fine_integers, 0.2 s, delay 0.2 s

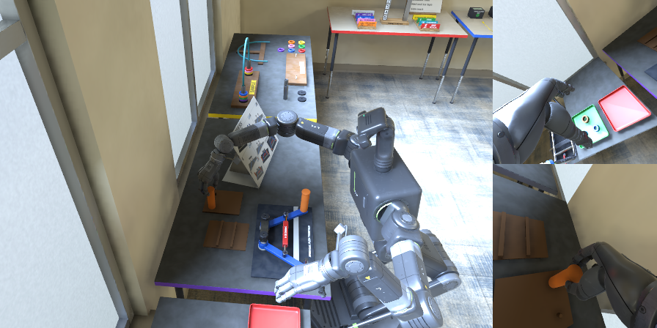R 688 -245 114, 0 0 -100, 77 64 0, 25, tips 15 27 124, 24 67 125, 6 67 125, -10 40 64, -21 39 57. L 451 460 371, 0 0 -100, -98 21 0, 96, tips 15 12 123, 21 -106 124, 4 -106 125, -13 -107 122, -28 -104 102. Base. Camera 664 1043 1313, -8 -77 -63, -99 10 0
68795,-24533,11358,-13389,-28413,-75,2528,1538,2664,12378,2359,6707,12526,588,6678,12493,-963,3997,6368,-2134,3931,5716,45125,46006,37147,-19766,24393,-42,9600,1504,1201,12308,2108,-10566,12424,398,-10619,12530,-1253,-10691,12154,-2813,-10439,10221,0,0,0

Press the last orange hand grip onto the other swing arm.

68730,-24423,13740,-13391,-28414,-75,1028,1836,5889,11033,2159,4807,11925,588,4978,11793,-958,3995,5915,-2088,3930,5469,45105,45996,37161,-19768,24396,-50,9600,1504,1201,12308,2108,-10566,12424,398,-10619,12530,-1253,-10691,12154,-2813,-10439,10221,-1,-13,-4
